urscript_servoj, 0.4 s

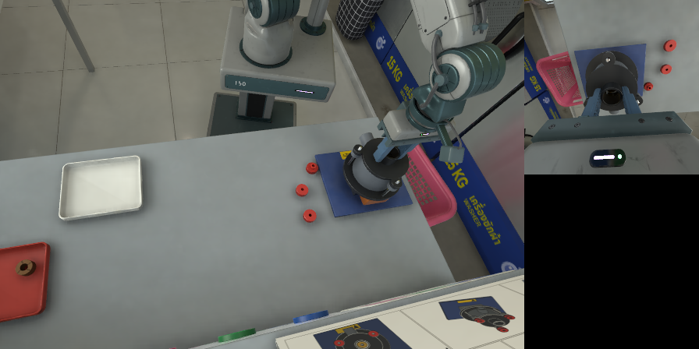R joints -36 23 -8 93 4 64 12, 500 261 960, -1 1 -100, 26 -96 -1, 37. Torso joints 416. Camera 844 -38 1463, -46 7 -88, -6 99 11
servoj([-0.6303, 0.3988, -0.1354, 1.6279, 0.0753, 1.1240, 0.2065])
rq_move(169)
set_torso([0.416])

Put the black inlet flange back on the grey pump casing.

servoj([-0.6313, 0.4072, -0.1353, 1.6373, 0.0732, 1.1080, 0.2108])
rq_move(254)
